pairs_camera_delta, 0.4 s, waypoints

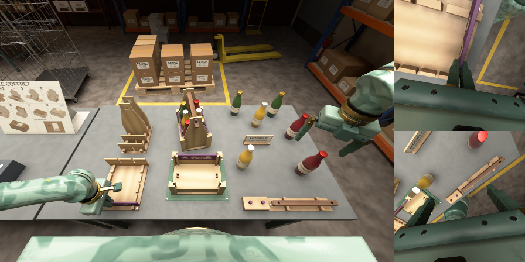R 377 40 458, 0 63 78, 88 37 -30, 110. L -347 287 595, 0 62 78, 0 78 -62, 5. Base. Head 0 52. Camera 693, 0 -62 -78

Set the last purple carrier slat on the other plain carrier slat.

R: position x=+0 y=+0 z=+0 | L: position x=+28 y=-30 z=-36 rotation rx=+0.1 ry=+0.0 rz=-0.1 grip=-5
